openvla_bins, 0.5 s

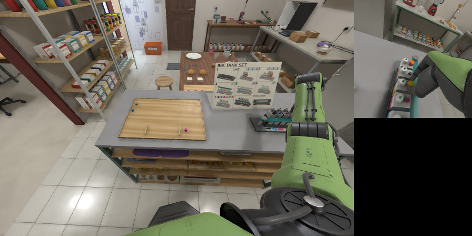R 655 -34 647, 3 52 85, 95 25 -18, 7, tips 13 30 124, 15 61 125, 7 45 63, -10 43 55. Base. Camera 584, 0 -66 -75

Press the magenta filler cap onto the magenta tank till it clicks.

104 102 107 113 111 102 51 129 124 128 129 134 128 128 128 134 128 126 135 128 128 128
